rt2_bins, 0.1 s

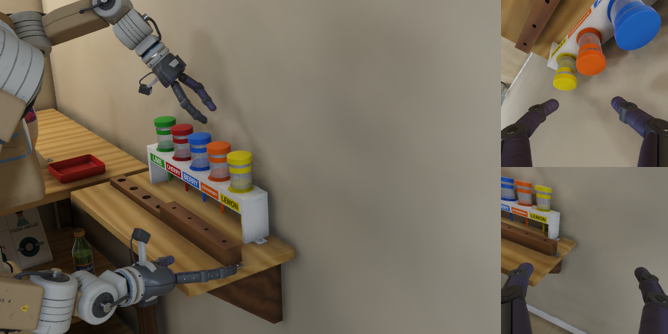R 329 -197 113, 94 26 -21, 29 -94 16, 126, tips 0 -74 146, 0 74 147. L 568 145 266, 45 -45 -77, 71 70 1, 67, tips 0 43 146, 0 -41 147. Base. Camera -221 -1208 741, 52 78 -36, 82 -57 -4

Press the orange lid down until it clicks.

0 128 128 128 128 128 128 0 128 128 128 128 128 128 112 128 129 128 128 128 115 128 128 128 128 128 128 128 128 128
